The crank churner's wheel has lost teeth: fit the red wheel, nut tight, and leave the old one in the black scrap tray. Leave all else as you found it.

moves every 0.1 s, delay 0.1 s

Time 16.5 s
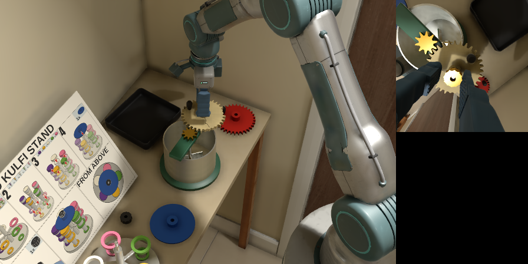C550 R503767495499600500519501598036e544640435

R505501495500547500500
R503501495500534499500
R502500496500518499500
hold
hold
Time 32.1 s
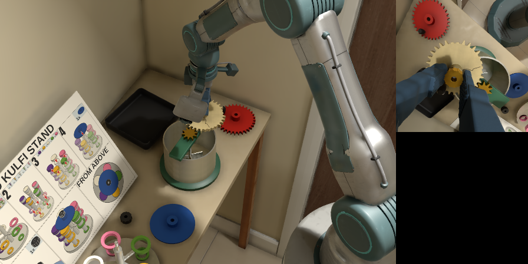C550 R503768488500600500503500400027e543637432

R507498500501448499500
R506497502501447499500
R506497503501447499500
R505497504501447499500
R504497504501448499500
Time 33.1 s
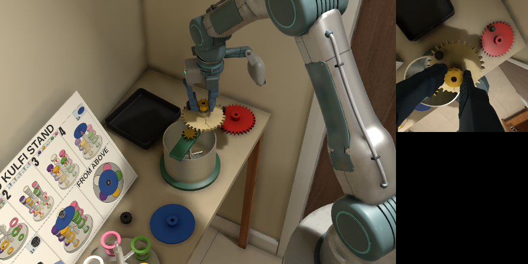C550 R506767492500600500597500525027e545638434

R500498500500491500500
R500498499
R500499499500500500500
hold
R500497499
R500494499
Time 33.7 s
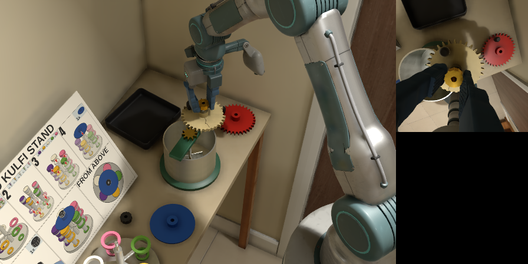C550 R506767492500600500593500538027e545638434

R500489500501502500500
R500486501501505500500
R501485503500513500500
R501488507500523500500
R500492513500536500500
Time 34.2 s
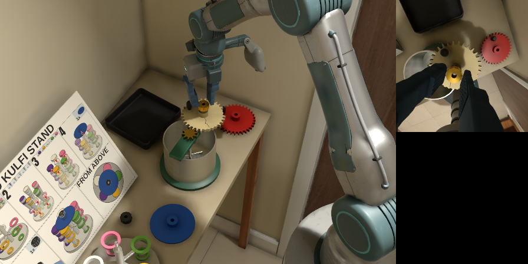C550 R506761494500600500597500526025e546636432

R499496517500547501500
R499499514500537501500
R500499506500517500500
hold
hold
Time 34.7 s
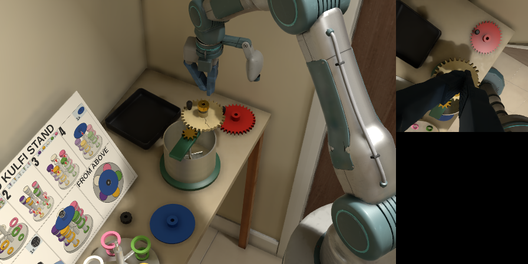C550 R506760500500600500596500473000e546638435

hold
R500499496500508500535
R500498493500518501500
R499497487500532501500
R498497483500543500500
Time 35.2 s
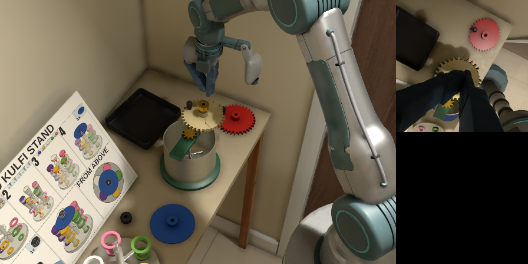C550 R506760498500600500591500458014e546637434

R497497481500551500500
R496498481500554500500
R495497482500554501500
R494497484500550501500
R495498488499539501500
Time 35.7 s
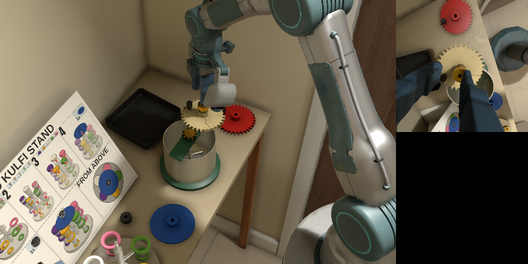C550 R504760490500600501522501402035e545634429

R497499491499526500500
R499499496500513500500
R500498498
hold
hold
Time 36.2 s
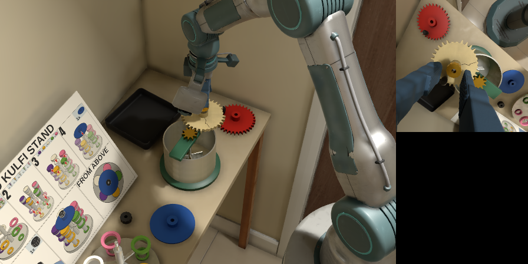C550 R502759487500600500489501401035e545633428

R501504499
R500510499
R500516499
R500517500
R501514500
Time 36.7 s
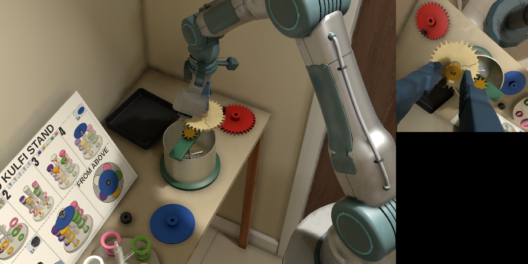C550 R502764487500600500490500401035e543636431

R501508500
hold
hold
hold
R501499498500500500465
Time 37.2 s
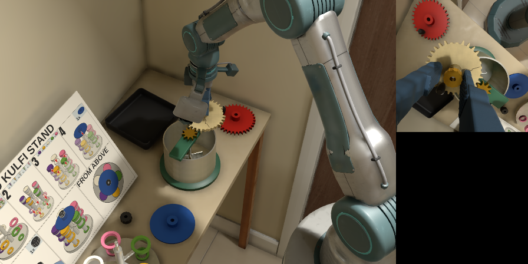C550 R503768488500600500490500401035e543637432

hold
hold
R500498497
hold
hold
R501498497500497500500
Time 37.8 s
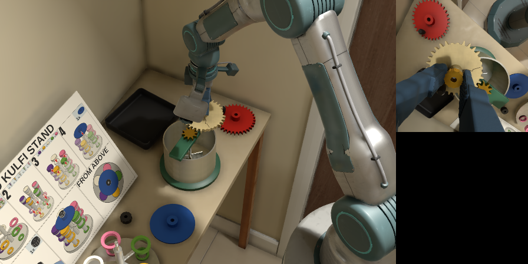C550 R503768488500600500490500401027e543637432

R502498498500491500500
R503498498500480500500
R504497499500467500500
R504497500500461500500
R504496500501461500500
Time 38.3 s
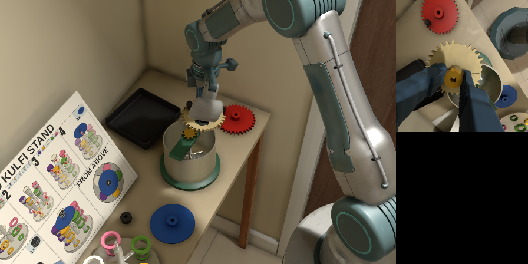C550 R504768488500600499529499404027e544637432

R504496500501467500500
R503496500501474500500
R502496500501483500500
R501496499501492500500
hold
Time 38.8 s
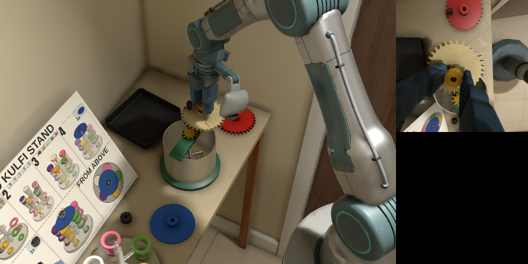C550 R505767488499600500563500423027e544636432

R500499499
hold
R500497499
R500494499
R500490500500501500500
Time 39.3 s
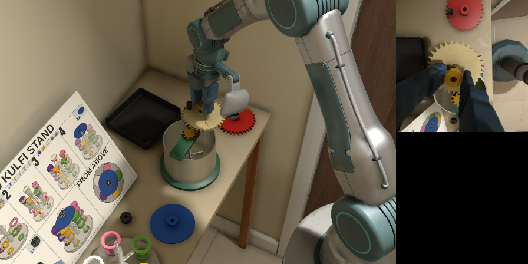C550 R505766489500600500563500422027e545636432

R500487502500504500500
R499486509500512500500
R497487519500523500500
R495492530500534500500
R494499540500545500500
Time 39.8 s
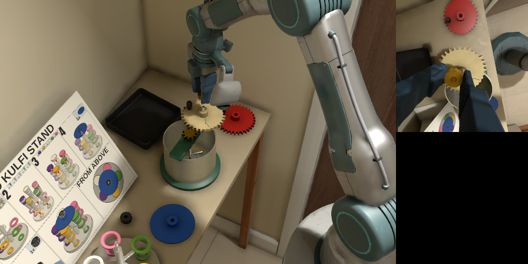C550 R504761496500600499537499407027e545638434

R493507545501550500500
R493516545501549501500
R493527541501544501500
R494538536501538501500
R496547530501532500500
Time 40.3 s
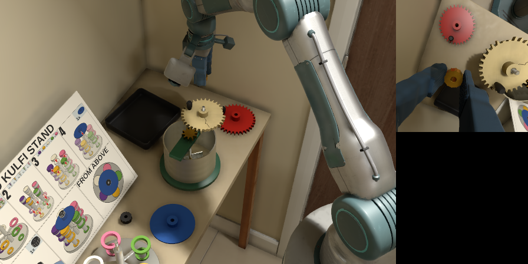C550 R500772518500600498458499409027e540656450

R497553525502527500500
R497555520502522501500
R497554515502516501500
R499548509501511501500
R500540505501506500500
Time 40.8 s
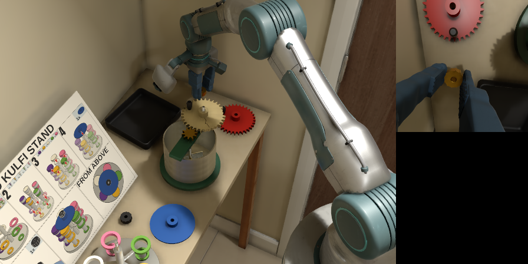C550 R499799529500600499428499431027e536679461

R500528502501503500500
R500518499
R500509498
R500505498
hold
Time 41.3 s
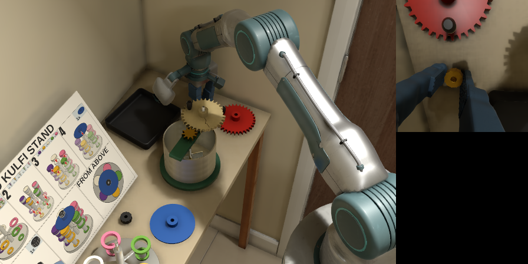C550 R499808529500600500426500433027e535686463

hold
R500501499500500500510
R500501499500500500508
hold
hold
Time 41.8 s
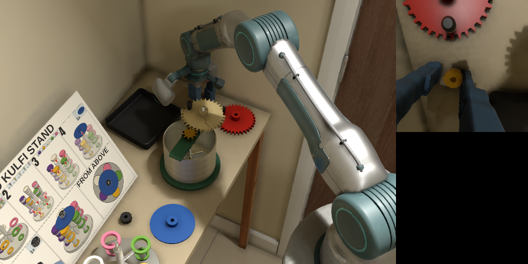C550 R499809530500600500426500433035e535686463

hold
R500497498
R499495497
R499487497
R499478496
R500465494
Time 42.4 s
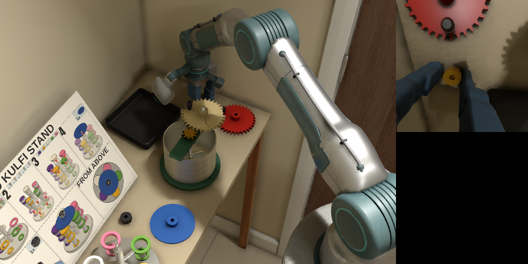C550 R498805529500600500426500433035e535683462

R500456490500499500500
R500448486
R501444483500499500500
R501442480
R501444477
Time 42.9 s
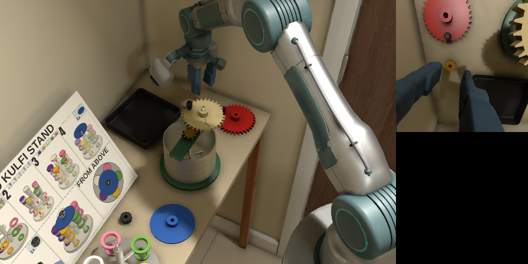C550 R499779522500600501427500432035e539662453

R501451472499499500500
R501459465
R502471456499499500500
R502482449
R502492449499499499500
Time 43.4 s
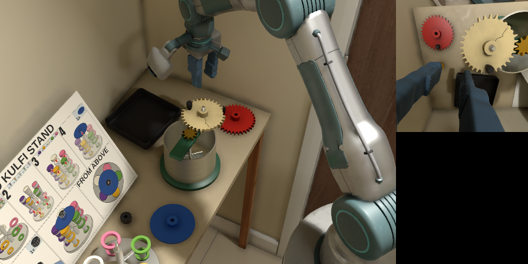C550 R499762503499600500428500431035e542642438

R502496454
R501498465
R501499477500499500500
R501499489
R501499496
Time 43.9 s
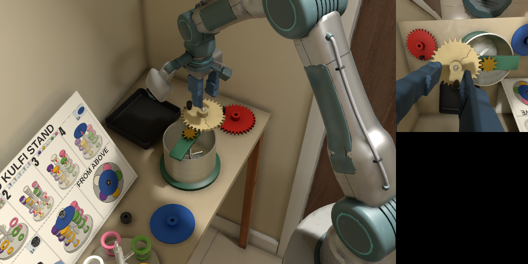C550 R500761488500600501429500430035e543635429

hold
hold
R500503499
R500509498
R501516498
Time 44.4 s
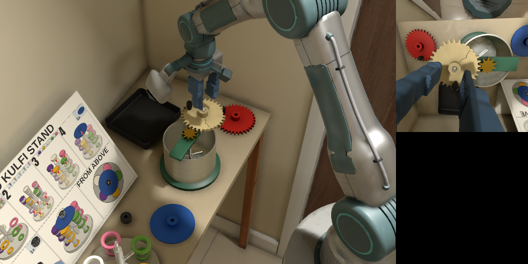C550 R500763488500600500429500430035e543636430

R501521499
R502521500500501500500
R502516500
R502510499
R501505499
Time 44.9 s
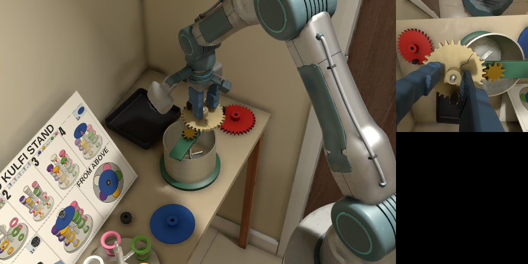C550 R501772488500600500428500430035e540640434

hold
hold
R501499499
hold
hold
R500499499
R500499499500500500465
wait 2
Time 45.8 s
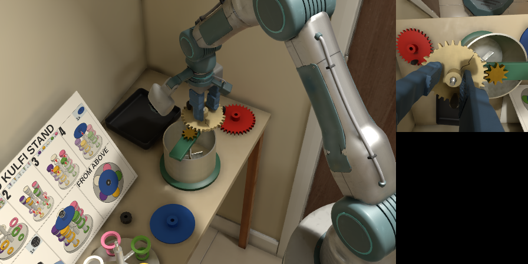C550 R501773489500600500428500430032e540641435

hold
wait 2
R500498498
R500496498
R500491498
R500485498
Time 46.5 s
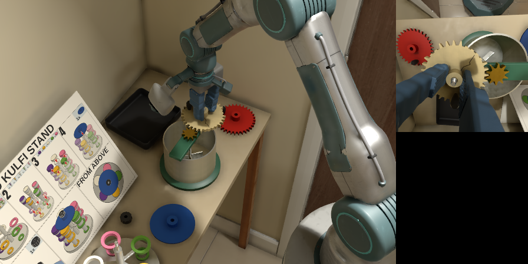C550 R501772489500600500428500430024e541640434

R500479499
R500474499
R499472499500499500500
R497473500500498500500
R491479504500494500500
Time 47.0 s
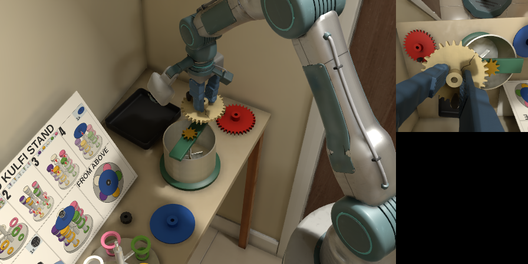C550 R501761489500600500429500429024e544635430

R483486509500489500500
R474498515500484500500
R466510519500479500500
R462521521500476500500
R461528522501475500500
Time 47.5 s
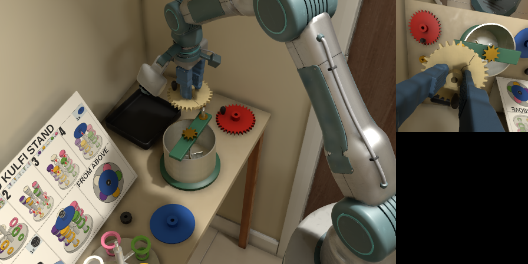C550 R488760496500600499450499413024e536644436

R463533521501476501500
R465537520501478501500
R467540520501479501500
R467541520501479501500
R470538517501481501500
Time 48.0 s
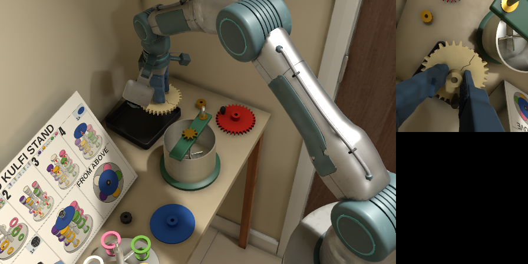C550 R470779507501600499489499401024e522669446

R476532514501484501500
R484524510501489501500
R491516506501494501500
R496508502501497501500
R499502500
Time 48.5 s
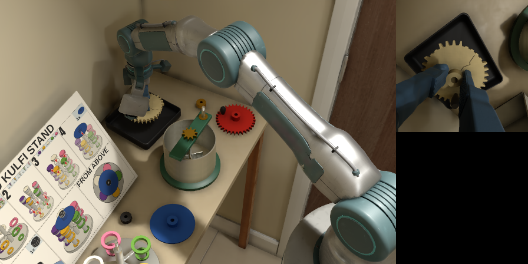C550 R460793513500600499510499401024e517685450

hold
hold
R499501498
R498506497
R497514497
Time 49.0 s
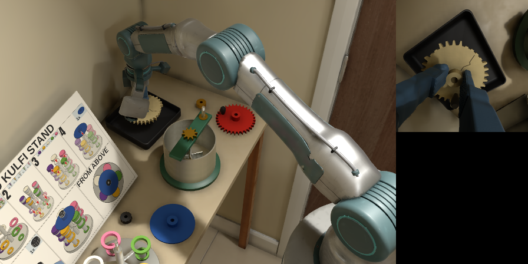C550 R459795513500600499511499401024e516686450

R498520498501500500500
R499522498
R500518498
R501512498
R501506499
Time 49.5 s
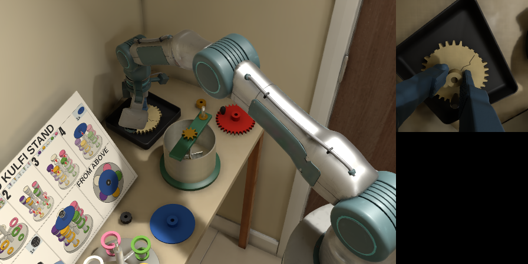C550 R459805513500600500511500401024e515693451

hold
hold
R501499499500500500511
hold
hold
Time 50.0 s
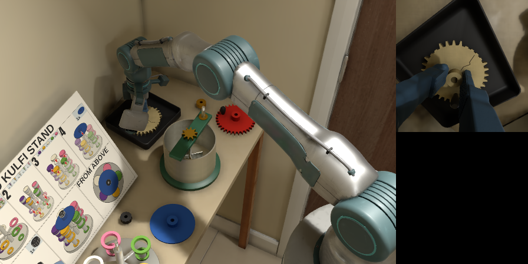C550 R459805513500600500511500401036e515694451

hold
hold
R501497498
R501495497
R501488496
R501481496
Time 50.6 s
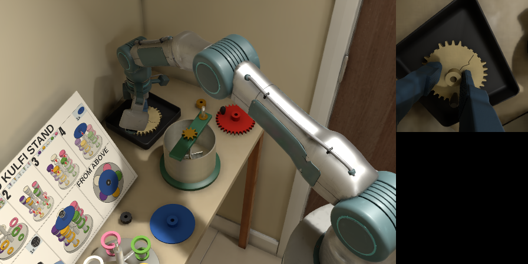C550 R459804512500600500511500401035e515692451

R505472498500503500500
R511469498500507500500
R521471499500514500500
R531478499500521500500
R543489500500528500500
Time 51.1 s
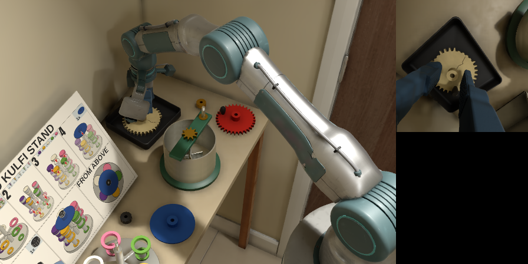C550 R466791512500600500492500400035e520677449

R550496501499532500500
R554500501499535500500
R554501501499535500500
R555501501500535499500
R555501502500535499500
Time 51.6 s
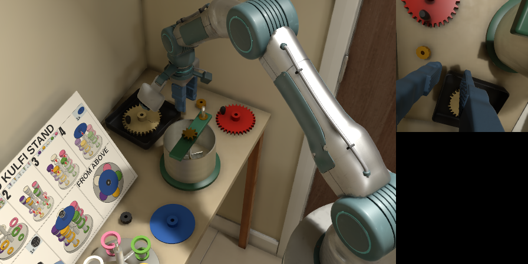C550 R493791513499600500437499423035e533665452

R555500503500535500500
R555501503500535500500
R551500503500532499500
R543501502500527499500
R530500502500519500500
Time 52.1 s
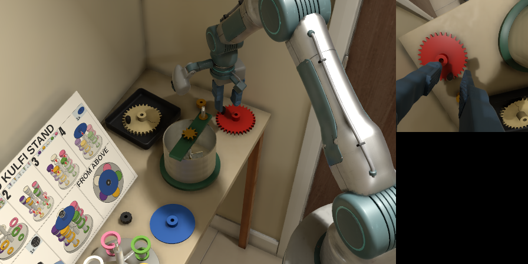C550 R519792515500600500404500471035e547659455

R520499500500512500500
R510498500
R504499499500502499500
R500499499500500499500
hold
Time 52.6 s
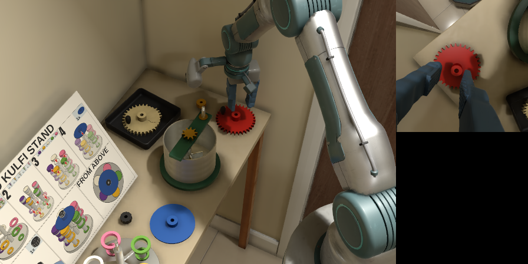C550 R525792516500600500402500482035e550658456

hold
R498500500
R496502501500499500500
R496508502
R497513501
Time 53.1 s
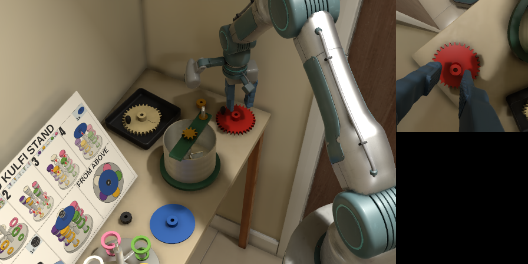C550 R523794516500600499402500481035e549660457

R499519500
R500522499
R501521499
R501517499
R501511499
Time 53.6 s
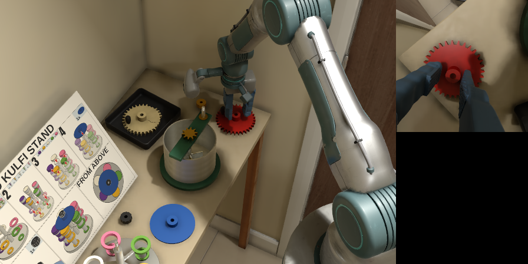C550 R523805517500600499402500481035e547667461

R502506499
R501501499
hold
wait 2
R500499499501500500465
hold
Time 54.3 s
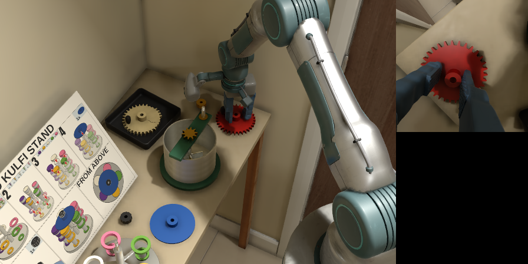C550 R523807517500600500402500481035e547668461

hold
hold
hold
hold
R501498498
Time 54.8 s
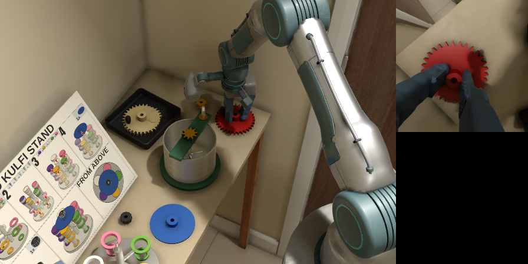C550 R523807517500600500402500481025e547668461

R501497498
R501494499
R500487499
R499479497
R496468494
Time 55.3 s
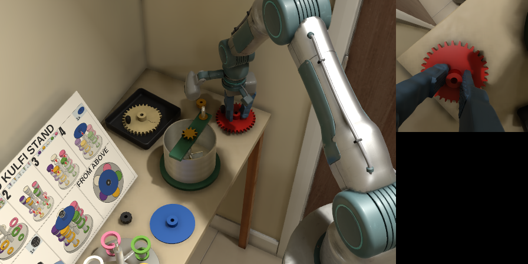C550 R524802517500600500402500481025e548665460

R494459491
R491449489
R489444486
R486441484
R485442482
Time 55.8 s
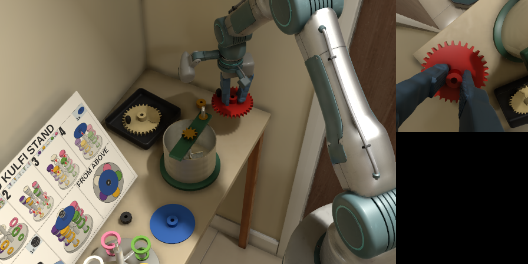C550 R519778511500600501402500481025e549648447

R482448479499501500500
R478457475
R473471469
R470483466
R472495468
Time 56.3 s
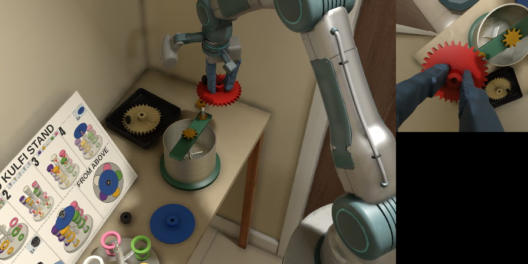C550 R507759498500600500402500482025e547637434

R477501474
R486504483
R493504491
hold
R500500498
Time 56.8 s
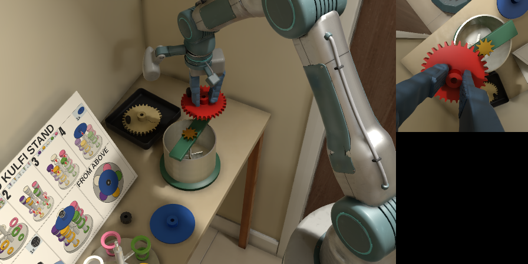C550 R500761490500600500402500481025e543636431

hold
hold
R501500499500501500500
R501502499
R501505499500501500500
R500508499
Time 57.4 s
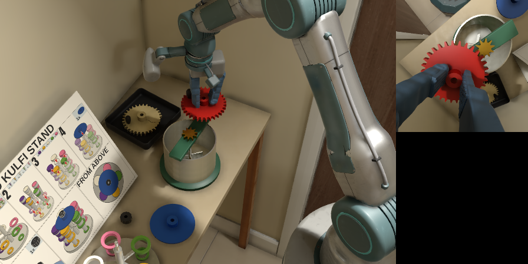C550 R500763490500600500402500483025e543637431

R500510498
R500510498
R501510499
R501511499
R501512498
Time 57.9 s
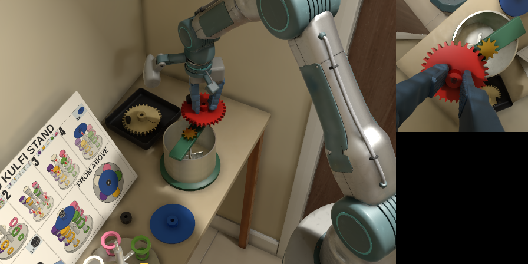C550 R500769490500600500402500483025e541640434

R501511498
R501509498
R501507498
hold
hold
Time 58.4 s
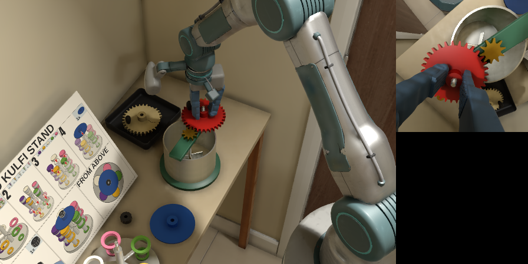C550 R500773490500600500402500483025e540642435

R501500498500501500510
hold
hold
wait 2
R500498498
R499496498
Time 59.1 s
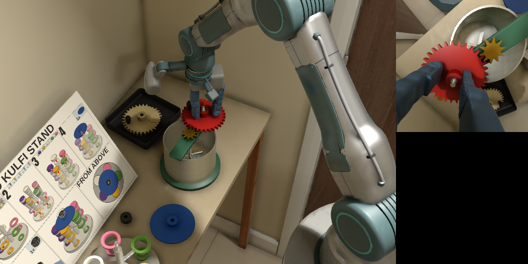C550 R500773490500600500401500483035e540642435

R498488499
R498479500
R499472502500498500500
R499469506500496500500
R499473518500492500500
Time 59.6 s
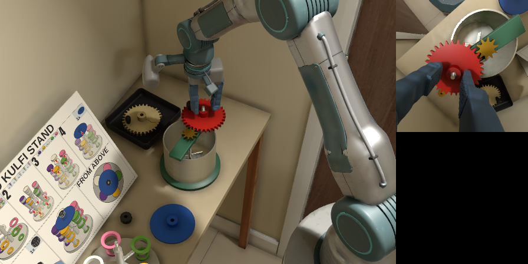C550 R499765491500600500402500482035e542638432

R499481530500488500500
R499494542500482500500
R499505548500479500500
R500518547500480499500
R500529541501482500500
